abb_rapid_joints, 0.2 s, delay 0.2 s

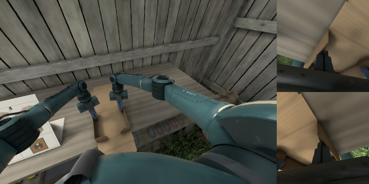R joints 70 6 -86 37 91 -90 -135, 528 -85 870, -34 9 -94, -26 -97 0, 2. L joints 69 4 -81 35 87 -91 -135, 528 79 871, -34 -10 -94, 26 -96 1, 2. Torso joints 475. Base. Camera 105 -33 1407, 67 -29 -69, -39 -92 0
T_ROB_R: MoveAbsJ [70.1,5.8,-86.0,36.8,91.0,-89.7,-134.8], vmax, fine, tool0;
T_ROB_R: g_MoveTo 1.8;
T_ROB_L: MoveAbsJ [68.6,4.3,-80.8,34.9,86.6,-91.2,-135.4], vmax, fine, tool0;
T_ROB_L: g_MoveTo 1.8;
Set_torso [474.7];
Set_base [0.0,0.0,0.0];

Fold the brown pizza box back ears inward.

T_ROB_R: MoveAbsJ [69.8,6.2,-85.3,37.5,90.8,-88.6,-130.7], vmax, fine, tool0;
T_ROB_R: g_MoveTo 0.0;
T_ROB_L: MoveAbsJ [68.3,4.8,-80.1,35.7,86.4,-89.8,-131.2], vmax, fine, tool0;
T_ROB_L: g_MoveTo 0.2;
